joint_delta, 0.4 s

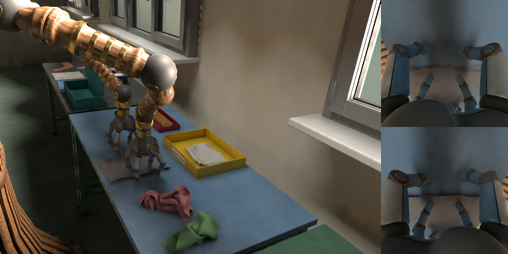R joints 36 74 -132 103 60 -55 -54, 525 -146 41, 0 0 -100, -72 69 0, 100, tips 0 -59 179, 60 0 179, 0 60 179, -60 0 179. L joints 43 62 -122 103 53 -69 -58, 515 117 41, -1 0 -100, 69 73 -1, 100, tips 0 60 178, 59 0 179, 0 -60 179, -60 0 179. Torso joints 548. Base. Camera 84 -1303 808, 46 79 -40, 88 -47 6

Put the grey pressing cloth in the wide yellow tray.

R492485492474497513477501t500500500i500500500m500500500r500499500 L495479492484480507517501t500500500i500500500m500499500r500500500 B500500500
